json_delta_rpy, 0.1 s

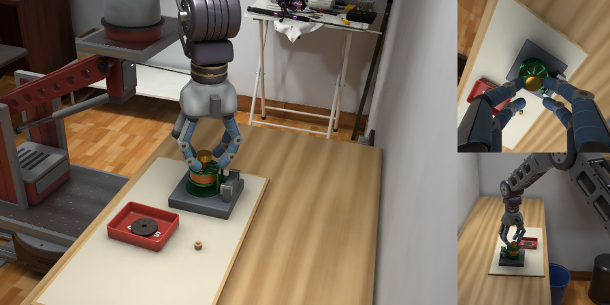R 691 -508 108, 0 0 -100, 81 59 0, 28, tips 19 -22 146, 18 22 146, -18 22 147, -18 -22 147. Base. Camera 964 -1209 561, -27 82 -51, 94 34 4

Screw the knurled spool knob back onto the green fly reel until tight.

{"arm": {"position": {"x": 1.7, "y": 4.2, "z": 0.5}, "rotation": {"roll": 0.0, "pitch": 0.0, "yaw": 13.1}}}
